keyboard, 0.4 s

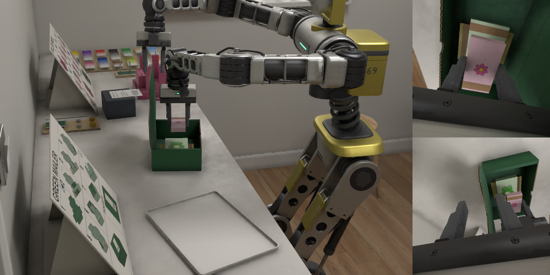R -167 553 1722, -1 96 -27, 100 3 4, 44. L -79 680 1573, 0 100 0, -100 0 -3, 44. Base. Camera 792, 1 42 91, 100 -1 0

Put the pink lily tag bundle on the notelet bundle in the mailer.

L> a7 f51 s3 x10
